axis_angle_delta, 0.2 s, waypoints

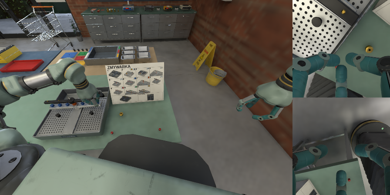R 411 -382 286, 0 0 -100, -87 50 0, 48, tips 0 -32 147, 28 16 147, -28 16 147. L 374 380 180, 2 0 -100, 99 -16 2, 10, tips 0 16 143, 10 -5 142, -10 -6 142. Base. Camera 100 15 655, 62 12 -78, 20 -98 0

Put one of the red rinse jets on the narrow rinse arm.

right position: 0.0 0.0 0.0; gripper: 4.8; thumb: 0.0 0.0 0.0; index: 0.0 0.0 0.0; middle: -0.1 -0.1 0.0
left position: -0.2 -7.4 -2.1; rotation: 0.00 0.03 -1.00 9.0; gripper: 3.0; thumb: 0.0 0.7 0.3; index: 1.1 -0.7 0.5; middle: -1.0 -0.6 0.5
base: 0.0 0.0 0.0
